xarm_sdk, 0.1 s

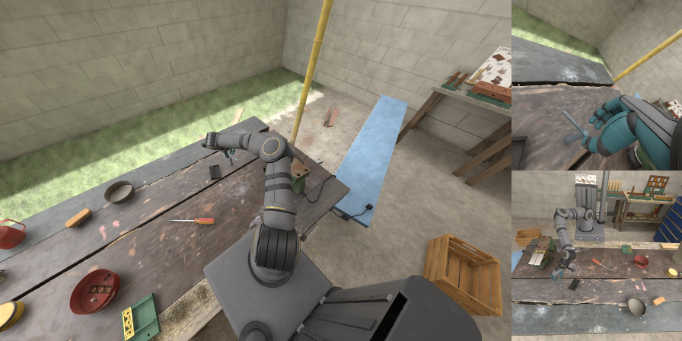R 589 -178 890, 0 0 -100, 43 -90 0, 22, tips 13 22 104, 20 57 105, 5 57 105. Base. Head -38 52. Camera -1 111 1559, 49 -39 -78, -62 -78 0
arm.set_servo_cartesian([589.4, -178.0, 890.0, 179.8, 0.2, 25.5])
arm.set_gripper_position(230)
arm.move_thumb(12.6, 22.4, 104.1)
arm.move_index(19.7, 56.7, 105.4)
arm.move_middle(5.1, 56.9, 105.2)
base.move(0.0, 0.0, 0.0)
head.move(-38.3, 51.5)

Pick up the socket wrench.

arm.set_servo_cartesian([589.4, -178.0, 878.7, 179.8, 0.2, 25.5])
arm.move_thumb(12.7, 22.3, 104.1)
arm.move_index(19.7, 57.1, 105.5)
arm.move_middle(5.1, 56.2, 104.8)
head.move(-38.2, 51.5)
